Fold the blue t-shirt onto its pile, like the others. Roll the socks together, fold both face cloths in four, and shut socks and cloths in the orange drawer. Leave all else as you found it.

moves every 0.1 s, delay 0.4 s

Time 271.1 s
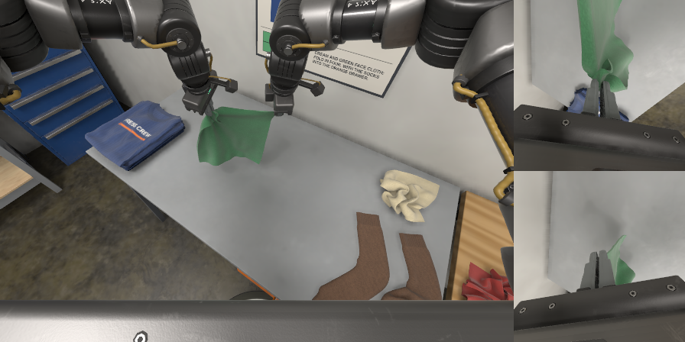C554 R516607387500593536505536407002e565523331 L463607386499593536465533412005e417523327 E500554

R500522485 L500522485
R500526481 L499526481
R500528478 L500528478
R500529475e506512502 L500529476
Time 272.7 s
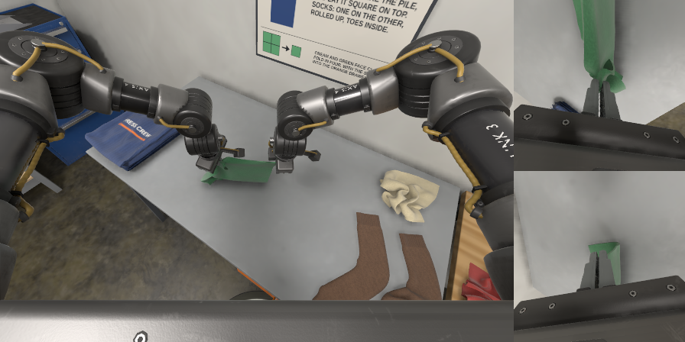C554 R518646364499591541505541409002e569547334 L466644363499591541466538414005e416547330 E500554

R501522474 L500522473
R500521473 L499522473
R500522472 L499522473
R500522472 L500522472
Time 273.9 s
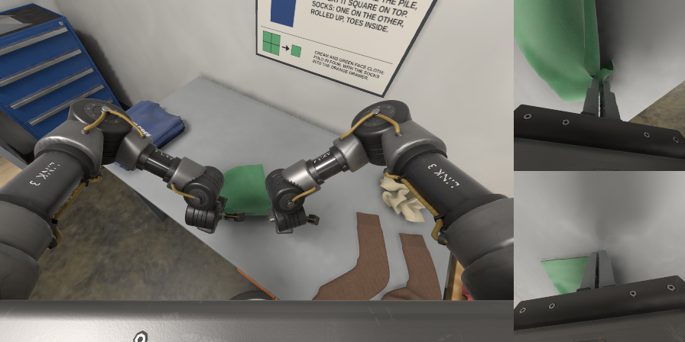C554 R519673330500591542505542409002e562575330 L466672329499591542466539415005e421575327 E500554

hold
hold
L500501500499500500510
L500500500499500500506
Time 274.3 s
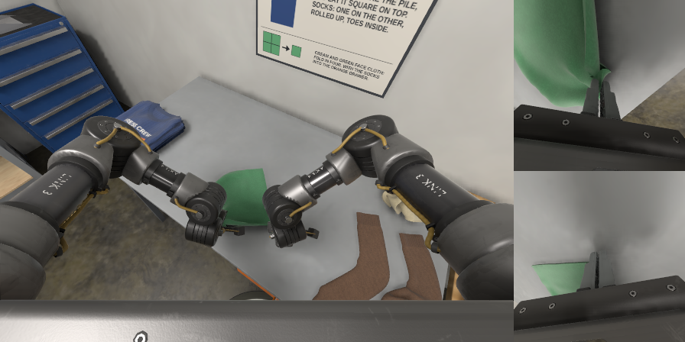C554 R519679324500591542505542410002e560581328 L467678323499590543466540415005e423582325 E500554

R500500500
L500500500500500500500
hold
L500500500
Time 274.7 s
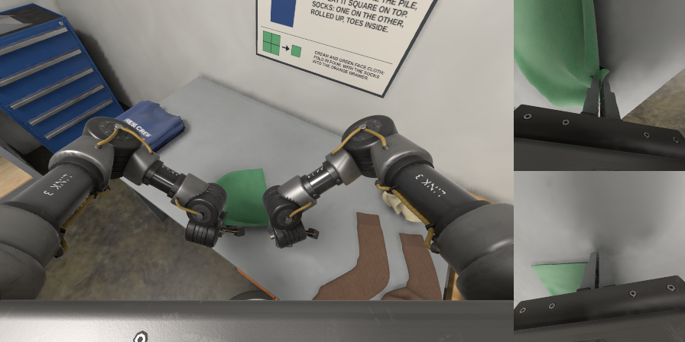C554 R519679324500591542505542409002e559581328 L467678323499590543466540415005e423582325 E500554

L500500500500500500511
hold
hold
hold
L500499500500500500506
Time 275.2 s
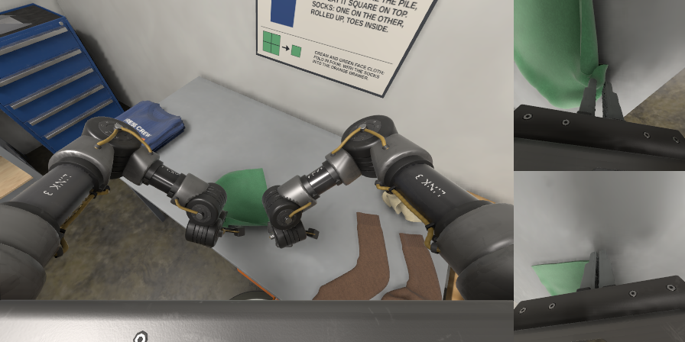C554 R519679324500591542505542409002e559581328 L467678323499591542466539415011e423582325 E500554

L500498498
L501495496500500500506
L500492493
L498490492499499500500
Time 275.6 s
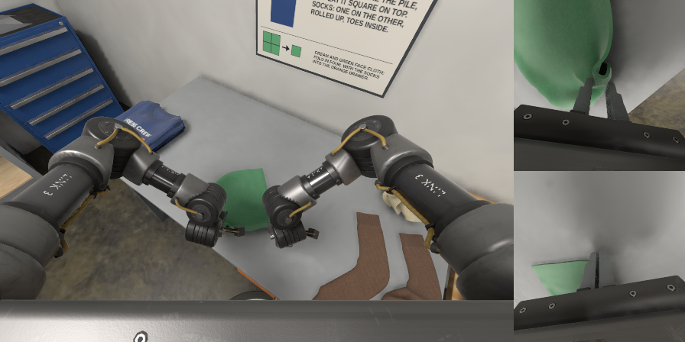C554 R519679324500591542505542409002e559581328 L467678323499591542466539415028e423582325 E500554

L494487493496495498500
L488484495493490497504
L481480498492487496500
L476478500492487495500
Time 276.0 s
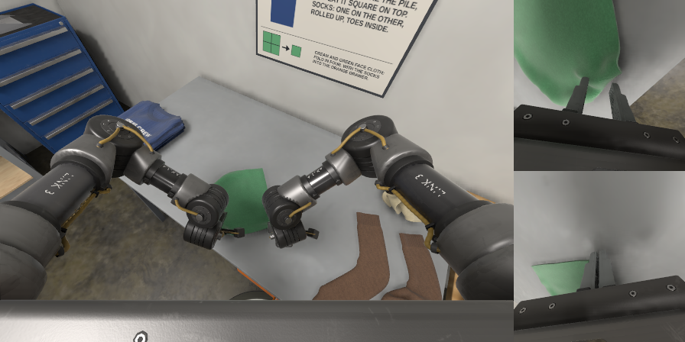C554 R519679324500591542505542409002e559581328 L467675321499591542466539415034e424581325 E500554

L474478502492487495500
L472479503491488495500
L471480505492488496500
L470481506494488498503
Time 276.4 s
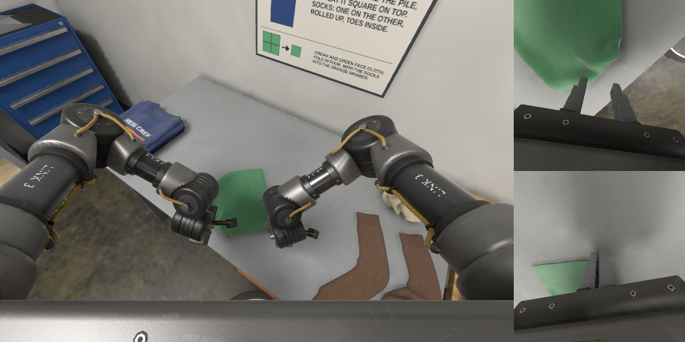C554 R519679324500591542505542409002e559581328 L461669319498594534479533408038e418575327 E500554

L468483509495489499500
L466483511495489498500
L463484513495489498500
L461485514495489498500e463480476
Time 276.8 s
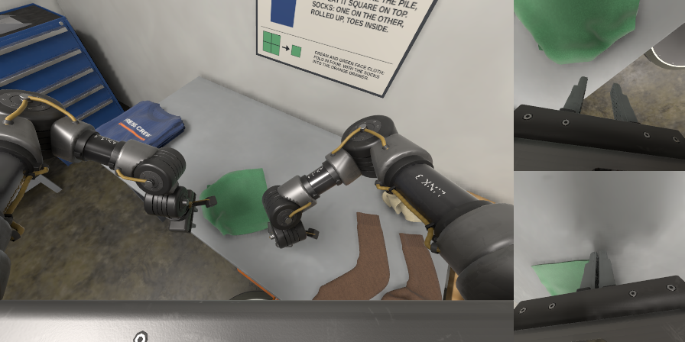C554 R519679324500591542505542409002e559581328 L450659320500597522499522403038e398564323 E500554

L459486516495488498500
L461487516495489498500
L476492510497494499500
L492497503
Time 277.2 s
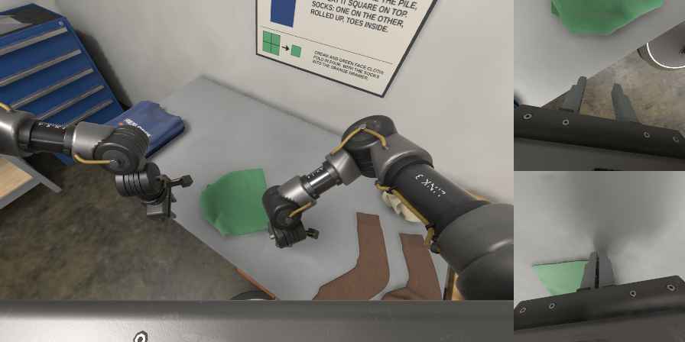C554 R519679324500591542505542409002e559581328 L434652325499599515516515402041e380556314 E500554

hold
L501500500
hold
hold
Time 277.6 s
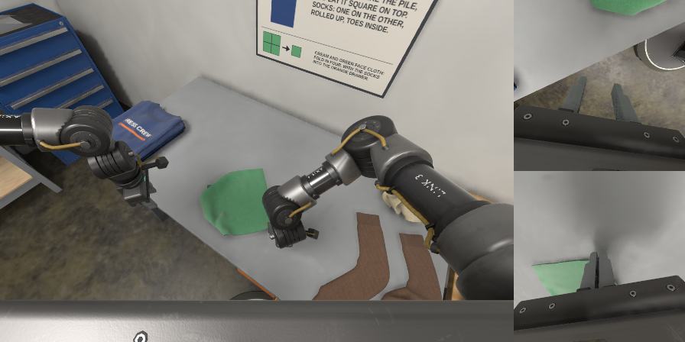C554 R519679324500591542505542409002e560581328 L419647330501600508530508405041e369550304 E500554

R500500500500500500510 L501500502500496500500
R500500500500500500514 L503500504501492500500
L505499506502490500500
R501500500500500501504 L507499507502490500500
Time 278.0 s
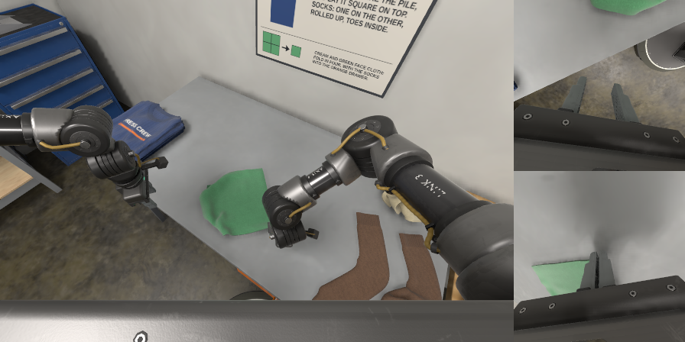C554 R519679324500591542505542409002e559581328 L419647330501600508530508405041e368550304 E500554

R501499499 L508499508502489499500
R503498498500500500505 L510499510502488499500
R504496497 L513499512502488499500
R505495496500500500505 L515499514502487499500
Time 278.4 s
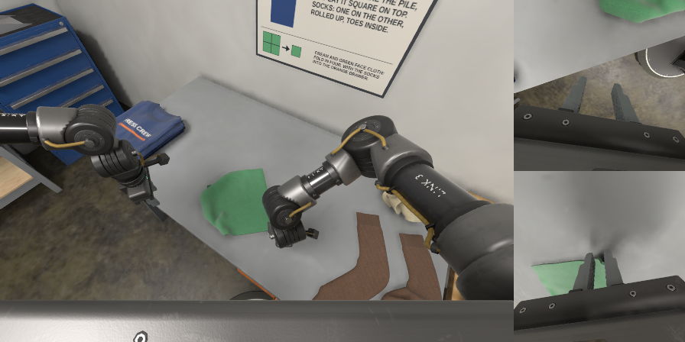C554 R519679324500591542505542409021e559581328 L420647332499599510541510409041e370550306 E500554

R504494496 L516499514502487500500
R503494497 L517499514503487500500
R502494498498498499500 L517499514503486499500
R500493498495496498503 L516499514503485498500e515499511
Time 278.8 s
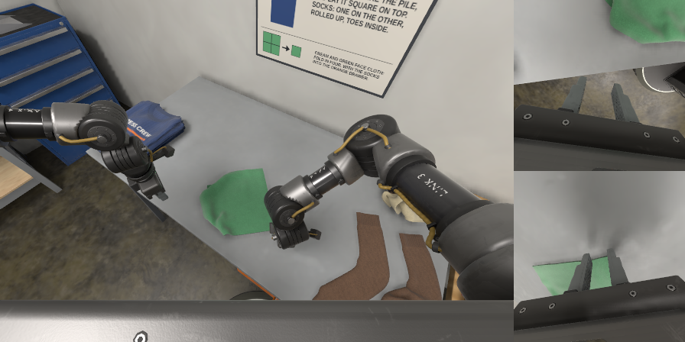C554 R520678323499591542505542409030e561581328 L425646337499599513557511419041e374551309 E500554

R499492498494496498500 L516499514503485498500e517499511
R499492498494496499500 L516499514504485498500e517501510
R499490498494496499500 L518499513504484498500
R500489498494496499503 L518499513503484498500
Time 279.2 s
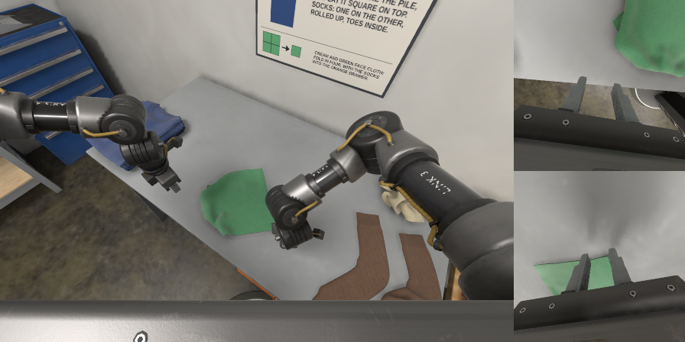C554 R521675321499592540507540409034e561579329 L432646344497599516573513433041e381552315 E500554

R500489498494496499500 L518499514503485498500
R499489498494496499500 L517500514504485498500
R498489497494495499500 L517500513504485498500
R498489497494495499500 L517500512503485498500
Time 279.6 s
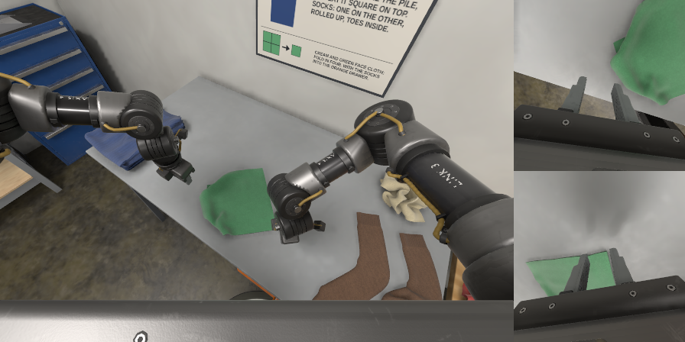C554 R521671321499595533513532406033e564574330 L439646349496598520586514451041e389552320 E500554

R498489498494495499500 L517499512503485498500
R499490498494494499503 L516499512504485497500e521498507
R498489498494493499500 L516500512504486497500e519498506
R497489499495493499500 L516500512503486497500e520500506
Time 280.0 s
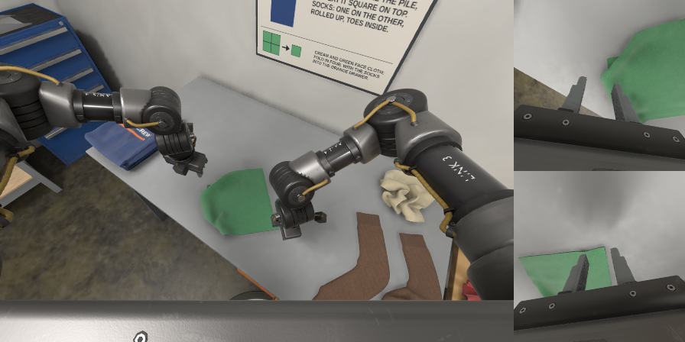C554 R520666319499597523521523405036e566569332 L447645356493597524596512476041e398553324 E500554

R497489499495493499500e501487503 L516501511503486497500
R497489499494494499500e501488502 L516501511504486497500
R496488500494494500500e502487501 L516500512504486497500e520499505
R496489499495493500500 L516502510503486497500e523496505
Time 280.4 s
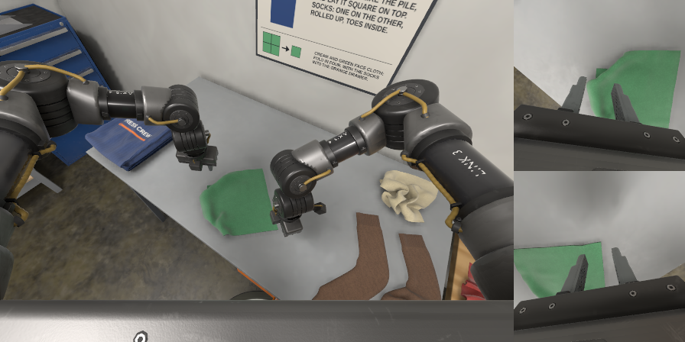C554 R520663319499599515529515405039e568565333 L453646361492596527599510496041e406554327 E500554

R496488499495493499500 L516502510503486497500
R496489499495494499500 L514501510504487497500
R497493499 L508501506503492498500
R499498500499499500500 L502500501501497500500
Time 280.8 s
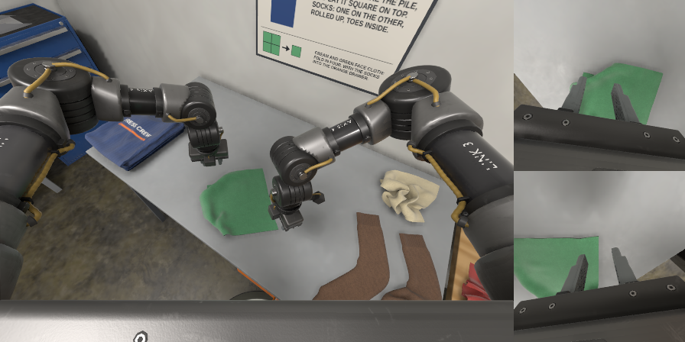C554 R518657318499600507539507408039e569559333 L460646366490595529598505518041e415554330 E500554

hold
hold
hold
B500500496
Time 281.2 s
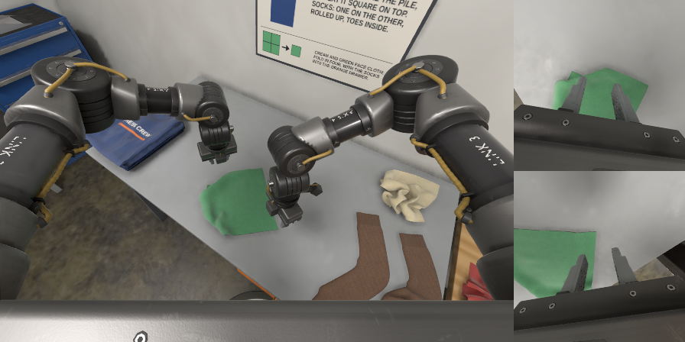C554 R517653318499600500546501411039e568555334 L466647370488594532594500535041e422555331 E500554

B500500488
B500500478
L502500500 B500500469
B500500460
L502499500 B500500453
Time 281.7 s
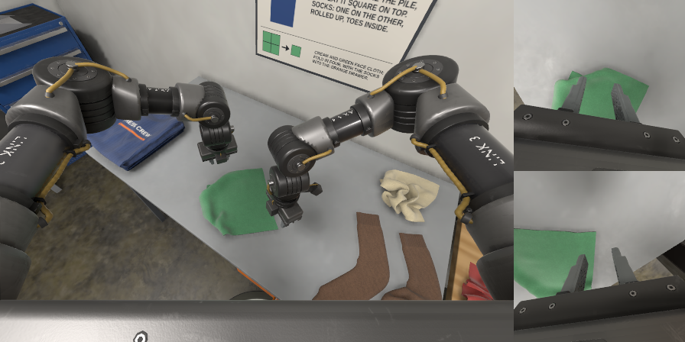C554 R517653318500600500546500411039e568555334 L466647370488594532593500536041e423555331 E500554

B500500446
R501499499 L501500500 B500500439
B500500433
B500500429
